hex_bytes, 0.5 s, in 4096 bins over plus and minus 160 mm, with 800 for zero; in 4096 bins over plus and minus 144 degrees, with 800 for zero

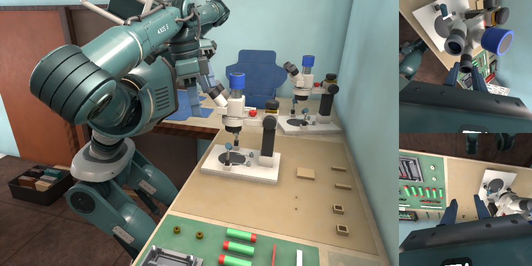R -10 218 628, 17 99 1, -4 0 100, 39. L 25 208 788, 33 82 -47, 46 -58 -67, 29. Base. Camera 472, 0 41 91, 100 1 0

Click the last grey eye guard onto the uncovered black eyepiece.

800800800800800800A4F7F87FE7C88007FB7FEFFF800800800
